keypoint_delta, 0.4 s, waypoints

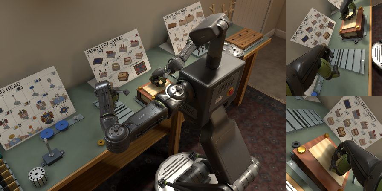R 75 1030 1241, -3 100 3, -86 -4 50, 9, tips 17 29 107, 19 60 107, 7 45 63, -10 43 56, -22 42 51. L -155 966 1014, 1 100 1, -16 1 -99, 16, tips 17 -25 107, 18 -69 107, 6 -43 74, -10 -41 66, -21 -39 60. Base. Camera 1125, -1 67 75, 100 1 0

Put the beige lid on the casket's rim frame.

R497493504498500496514502487t499503497i501491495m500500499r500500500l500500500 L501500501498499495499499504t501501500i500500500m500500500r500500500l500500500 B499499500
